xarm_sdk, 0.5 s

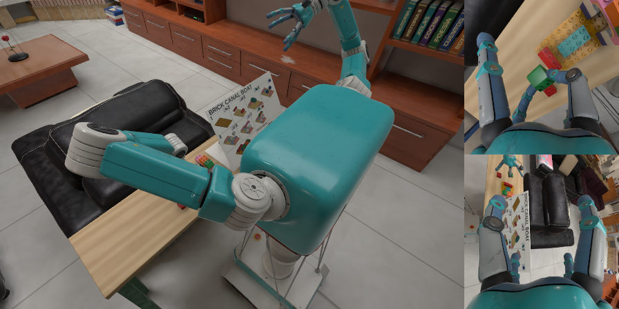R 355 -307 504, 48 69 -54, 82 -58 0, 126, tips 0 -73 123, 72 0 123, 0 72 123, -72 0 123. L 426 207 108, 26 -5 -97, -1 -100 5, 25, tips 0 19 122, 85 0 118, 0 -20 122, -85 0 117. Base. Camera -119 489 858, 45 -50 -74, -76 -65 -2
right.set_servo_cartesian([355.1, -306.9, 504.3, -179.5, -57.1, 54.4])
right.set_gripper_position(850)
right.move_thumb(0.0, -72.6, 123.2)
right.move_index(72.4, 0.0, 123.3)
right.move_middle(0.0, 72.4, 123.3)
right.move_ring(-72.4, 0.0, 123.3)
left.set_servo_cartesian([426.1, 206.7, 107.6, 177.1, -14.9, 0.5])
left.set_gripper_position(168)
left.move_thumb(0.0, 18.8, 122.3)
left.move_index(84.9, 0.0, 117.6)
left.move_middle(0.0, -19.5, 122.4)
left.move_ring(-85.4, 0.0, 117.3)
base.move(0.0, 0.0, 0.0)

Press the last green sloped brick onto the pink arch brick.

right.set_servo_cartesian([355.6, -306.7, 504.1, -179.5, -57.1, 54.3])
right.move_ring(-72.3, 0.0, 123.3)
left.set_servo_cartesian([445.0, 104.0, 149.5, 175.7, -10.0, -2.7])
left.set_gripper_position(71)
left.move_thumb(0.0, -5.7, 107.6)
left.move_index(84.5, 0.0, 118.2)
left.move_middle(0.0, 12.7, 99.5)
left.move_ring(-84.3, 0.0, 117.3)
